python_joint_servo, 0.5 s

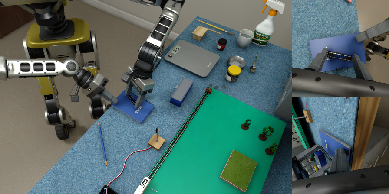R joints 74 -4 -112 92 -159 40 -19, 370 224 28, 36 68 -64, -30 -56 -77, 0. L joints 31 74 -44 113 84 -68 -36, 388 296 48, 14 -31 -94, -92 -39 0, 62. Torso joints 398. Camera 935 239 770, -60 12 -79, 18 98 1
right.servo_j([1.288, -0.063, -1.953, 1.606, -2.766, 0.693, -0.329])
right.gripper.move(0.000)
left.servo_j([0.536, 1.291, -0.764, 1.975, 1.465, -1.189, -0.625])
left.gripper.move(0.062)
torso.move(0.398)

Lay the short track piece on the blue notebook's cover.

right.servo_j([1.287, -0.069, -1.959, 1.596, -2.757, 0.689, -0.332])
left.servo_j([0.517, 1.249, -0.789, 1.945, 1.436, -1.176, -0.689])
left.gripper.move(0.059)
